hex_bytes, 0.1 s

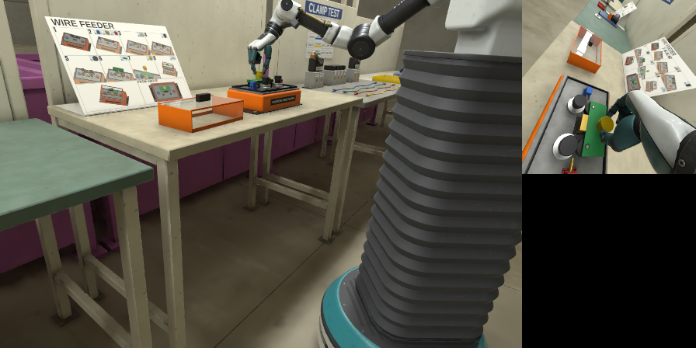R 1 109 1293, 0 100 0, -83 0 -56, 13, tips 14 28 124, 16 68 125, 7 43 71, -10 40 63, -21 39 57. Base. Camera 1089, 2 38 92, 100 -6 0

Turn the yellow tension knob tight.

8047FB800814809A43FFF8008008008008008008008007F48007FF7F480080D7F6800800800
